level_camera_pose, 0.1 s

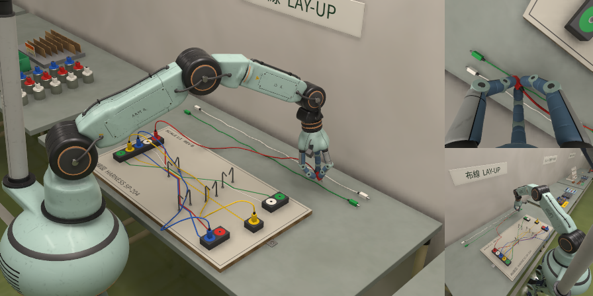R 275 989 1455, 15 98 -10, -70 18 69, 10, tips 0 -14 144, 11 5 145, -12 6 145. Base. Camera 1044, 0 52 85, 100 1 0
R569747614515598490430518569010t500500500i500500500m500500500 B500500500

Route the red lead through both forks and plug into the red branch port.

R569737608513599496432512572000t500508497i479493487m521494488
